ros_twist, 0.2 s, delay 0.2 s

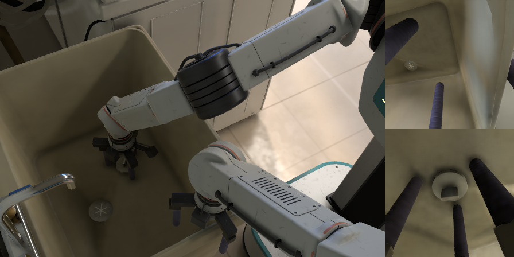R 556 -441 14, 0 0 -100, 0 100 0, 80. L 506 -92 265, 0 0 -100, 0 100 0, 116. Camera 765 198 1215, -31 -45 -83, -87 49 5

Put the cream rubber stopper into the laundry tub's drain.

right_twist: {linear: {x: -0.001, y: -0.001, z: 0.002}, angular: {x: 0.01, y: 0.01, z: 0.00}}
right_gripper: {position: 0.042}
left_twist: {linear: {x: 0.000, y: 0.000, z: 0.000}, angular: {x: 0.00, y: 0.00, z: 0.00}}
left_gripper: {position: 0.116}
